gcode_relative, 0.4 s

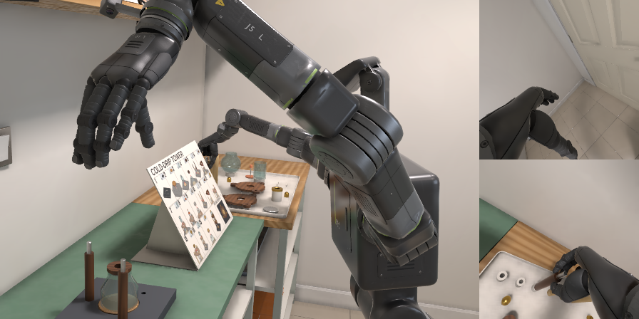R 432 -790 130, 3 -2 -100, 91 -42 4, 14, tips 15 31 124, 24 61 125, 6 58 125, -10 40 66, -22 39 59. L 519 480 467, 0 0 -100, -47 -88 0, 96, tips 15 12 123, 21 -106 124, 4 -106 125, -13 -107 122, -28 -104 102. Base. Camera 404 1067 597, -5 -97 -23, -100 4 6

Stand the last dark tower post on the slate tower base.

T1 G91 G1 X-0.1 Y0.0 Z14.0 A0.0 B0.0 C0.0 S0.0
T1 M100 (thumb) 0.2 8.0 -2.5
T1 M100 (index) -0.3 -3.7 -0.8
T1 M100 (middle) 0.0 -4.0 -1.3
T1 M100 (ring) 0.2 -0.4 -4.5
T1 M100 (little) 0.8 -0.1 -3.2
